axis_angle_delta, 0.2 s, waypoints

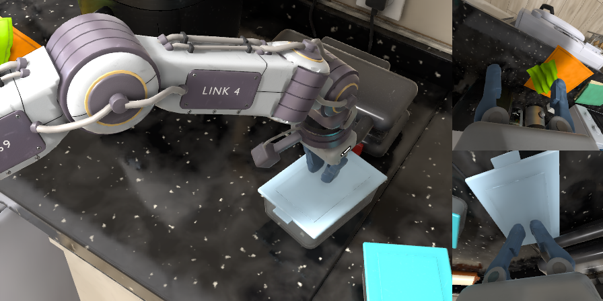R 464 -545 1015, 16 -7 -98, 39 92 0, 8. L 310 -25 1242, 0 0 -100, 0 100 0, 72. Base. Camera -90 -643 1671, 60 26 -75, 41 -91 1

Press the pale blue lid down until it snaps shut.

right position: -4.0 2.9 5.6; rotation: -0.60 0.77 -0.22 0.2; gripper: 6.1
left position: 0.0 0.0 0.0
base: 0.0 0.0 0.0
